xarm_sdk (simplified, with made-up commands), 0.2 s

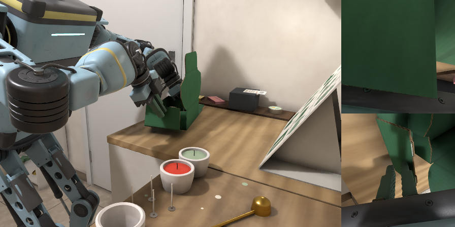R 452 8 939, 36 41 -84, 6 89 46, 12. L 508 283 872, 62 -5 -79, 8 100 0, 2. Base. Camera 678 -759 1185, -23 92 -30, 97 25 1
right.set_servo_cartesian([452.3, 8.0, 939.5, 151.2, 17.1, 167.0])
right.set_gripper_position(89)
left.set_servo_cartesian([507.8, 283.2, 872.4, 179.8, 38.3, 175.3])
left.set_gripper_position(19)
base.move(0.0, 0.0, 0.0)

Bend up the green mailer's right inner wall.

right.set_servo_cartesian([462.5, 37.2, 953.9, 150.5, 20.9, 164.4])
right.set_gripper_position(343)
left.set_servo_cartesian([507.0, 282.6, 857.7, 180.1, 37.3, 175.1])
left.set_gripper_position(0)
base.move(0.0, -0.1, 0.0)
